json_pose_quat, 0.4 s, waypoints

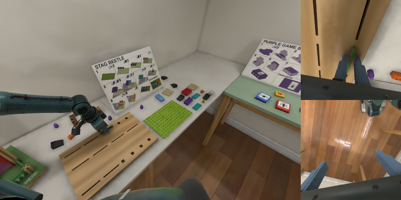R 271 -388 281, 1 1 -100, 0 100 1, 110. L 432 346 41, 22 -13 -97, 51 86 0, 16. Base. Camera 110 23 583, 72 20 -66, 27 -96 0
{"right": {"position": [0.271, -0.388, 0.281], "rotation": [0.005, -0.001, 1.000, 0.003], "gripper": 0.110}, "left": {"position": [0.432, 0.346, 0.041], "rotation": [0.127, 0.264, 0.956, -0.034], "gripper": 0.016}, "base": [0.000, 0.000, 0.000]}

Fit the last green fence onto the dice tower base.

{"right": {"position": [0.271, -0.388, 0.282], "rotation": [0.000, 0.000, 1.000, 0.000]}, "left": {"gripper": 0.000}}
